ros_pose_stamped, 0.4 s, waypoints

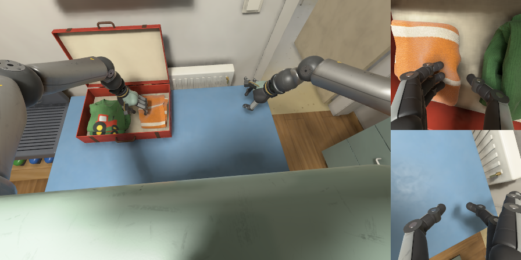R 580 -284 132, 32 30 -90, 93 -26 25, 40, tips 0 -29 145, 23 98 133, 0 28 146, -23 103 129. L 620 242 45, 0 -18 -98, -1 98 -18, 42, tips 0 31 145, 23 -32 147, 0 -29 147, -23 -29 147. Base. Head -5 64. Camera 118 -6 804, 43 -4 -90, -8 -100 0
right_pose: {position: {x: 0.5805, y: -0.2842, z: 0.1318}, orientation: {x: -0.761, y: -0.609, z: -0.226, w: 0.015}}
right_gripper: {position: 0.0401}
right_thumb: {thumb_x: 0.0000, thumb_y: -0.0295, thumb_z: 0.1450}
right_index: {index_x: 0.0230, index_y: 0.0978, index_z: 0.1334}
right_middle: {middle_x: 0.0000, middle_y: 0.0283, middle_z: 0.1463}
right_ring: {ring_x: -0.0230, ring_y: 0.1031, ring_z: 0.1288}
left_pose: {position: {x: 0.6196, y: 0.2419, z: 0.0454}, orientation: {x: -0.004, y: 0.996, z: -0.091, w: 0.002}}
left_gripper: {position: 0.0424}
left_thumb: {thumb_x: 0.0000, thumb_y: 0.0309, thumb_z: 0.1448}
left_index: {index_x: 0.0230, index_y: -0.0321, index_z: 0.1467}
left_middle: {middle_x: 0.0000, middle_y: -0.0292, middle_z: 0.1466}
left_ring: {ring_x: -0.0230, ring_y: -0.0289, ring_z: 0.1468}
base: {forward: 0.0000, left: 0.0000, turn_left: 0.000}
head: {pan: -0.083, tilt: 1.115}

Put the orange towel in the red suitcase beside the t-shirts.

right_pose: {position: {x: 0.5805, y: -0.2842, z: 0.1318}, orientation: {x: -0.760, y: -0.609, z: -0.226, w: 0.015}}
right_gripper: {position: 0.0405}
right_thumb: {thumb_x: 0.0000, thumb_y: -0.0291, thumb_z: 0.1450}
right_index: {index_x: 0.0230, index_y: 0.1024, index_z: 0.1287}
right_middle: {middle_x: 0.0000, middle_y: 0.0285, middle_z: 0.1463}
right_ring: {ring_x: -0.0230, ring_y: 0.1031, ring_z: 0.1289}
left_pose: {position: {x: 0.6188, y: 0.2467, z: 0.0515}, orientation: {x: -0.003, y: 0.998, z: -0.069, w: 0.002}}
left_gripper: {position: 0.0420}
left_thumb: {thumb_x: 0.0000, thumb_y: 0.0310, thumb_z: 0.1447}
left_index: {index_x: 0.0230, index_y: -0.0296, index_z: 0.1465}
left_middle: {middle_x: 0.0000, middle_y: -0.0292, middle_z: 0.1460}
left_ring: {ring_x: -0.0230, ring_y: -0.0287, ring_z: 0.1467}
